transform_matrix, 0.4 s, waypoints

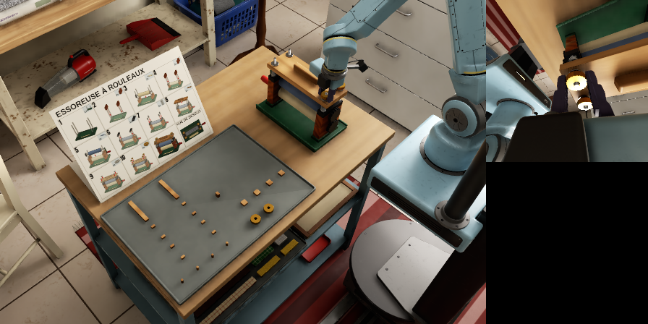R 387 178 206, 0 0 -100, 99 -15 0, 26. Base. Camera -169 1056 1168, 45 -43 -78, -69 -72 0
matrix: 0.148 0.989 -0.001 0.387 0.989 -0.148 0.004 0.178 0.004 -0.001 -1.000 0.206; gripper: 0.026
base: 0.000 0.000 0.000

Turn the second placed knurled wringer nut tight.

matrix: 0.873 0.488 -0.005 0.393 0.488 -0.873 -0.001 0.187 -0.004 -0.002 -1.000 0.206; gripper: 0.000
